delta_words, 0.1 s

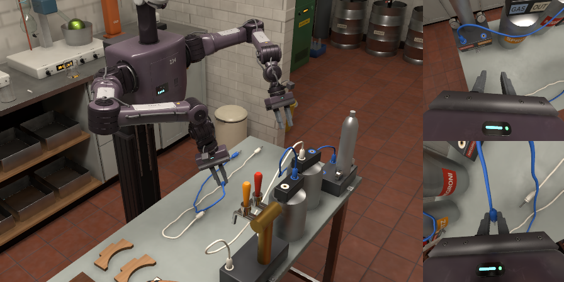R 19 905 1204, 33 93 -12, -94 33 -7, 15. L 278 841 1479, 25 86 -44, -87 1 -49, 32. Base. Camera 1041, -1 52 85, 100 2 0

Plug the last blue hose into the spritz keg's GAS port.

R right 49 up 27 away 23 tipnear 9 ccw 8 tipright 2 close 15 L right 0 B500500500
